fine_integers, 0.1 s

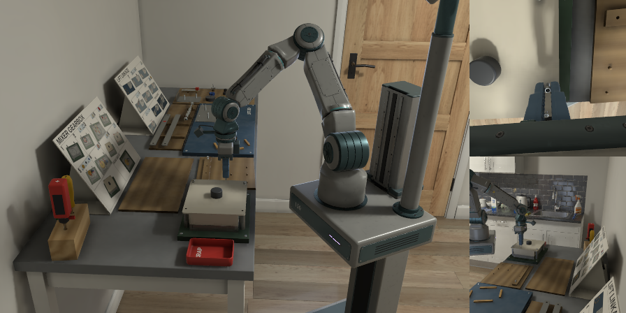R 350 -240 119, -1 0 -100, -43 -90 0, 8. Base. Camera 902 1014 842, -38 -82 -44, -91 42 1
34955,-24045,11950,30633,-6872,-86,803,0,0,0

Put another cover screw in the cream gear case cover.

35730,-18468,12464,30684,-6857,-86,3,0,0,0
